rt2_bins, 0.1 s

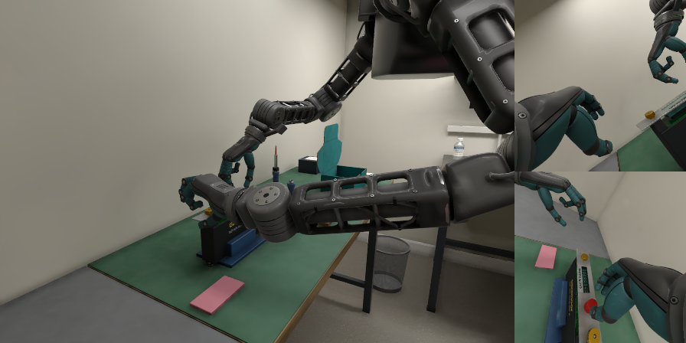R 422 21 180, 0 1 -100, 73 68 0, 30, tips 15 24 124, 24 69 125, 6 69 125, -10 40 66. L 427 271 197, 69 -28 -66, -61 26 -75, 50, tips 15 -14 124, 24 -79 125, 6 -79 125, -10 -40 66. Base. Camera 125 817 432, 28 -93 -24, -96 -29 -1

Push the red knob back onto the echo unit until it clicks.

0 132 130 126 128 128 128 175 128 128 128 128 128 128 128 128 128 128 128 128 128 128 128 128 128 128 124 128 128 128 128 128 128 128 128 128 128 128 128 128 128 128
